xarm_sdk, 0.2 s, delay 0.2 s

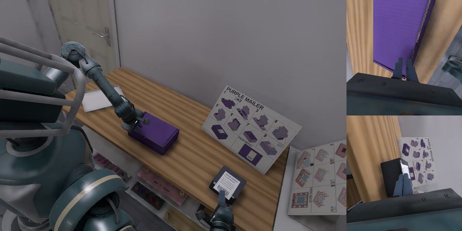R 443 -445 81, 90 40 -15, 17 0 99, 0. L 440 52 108, 43 6 -90, -89 -12 -44, 10. Base. Camera 3 -446 821, 61 41 -68, 64 -76 10
right.set_servo_cartesian([442.9, -444.7, 81.4, 98.9, -3.8, 113.2])
right.set_gripper_position(2)
left.set_servo_cartesian([440.5, 52.0, 107.8, -154.0, -0.1, -82.4])
left.set_gripper_position(81)
base.move(0.0, 0.0, 0.0)

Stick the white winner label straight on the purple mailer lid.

right.set_servo_cartesian([442.8, -444.8, 80.8, 99.2, -3.6, 113.1])
right.set_gripper_position(16)
left.set_servo_cartesian([440.4, 52.0, 107.8, -153.9, 0.0, -82.3])
left.set_gripper_position(15)
